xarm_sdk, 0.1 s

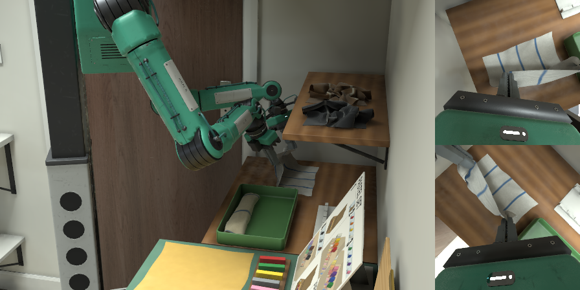R 529 -7 903, 46 12 -88, 51 -85 15, 2. L 626 130 896, 32 -33 -89, -79 -61 -6, 2. Base. Camera 113 -1744 1629, 12 93 -35, 99 -13 -1
right.set_servo_cartesian([528.5, -7.3, 903.1, 170.3, -27.2, 35.5])
right.set_gripper_position(16)
left.set_servo_cartesian([625.9, 129.7, 896.4, -176.0, -27.1, -54.1])
left.set_gripper_position(17)
base.move(0.0, 0.0, 0.0)

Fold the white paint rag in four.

right.set_servo_cartesian([546.7, -15.6, 899.8, 167.0, -28.0, 37.5])
right.set_gripper_position(0)
left.set_servo_cartesian([641.1, 125.5, 894.3, -175.4, -30.5, -49.9])
left.set_gripper_position(15)
base.move(0.0, 0.1, 0.0)
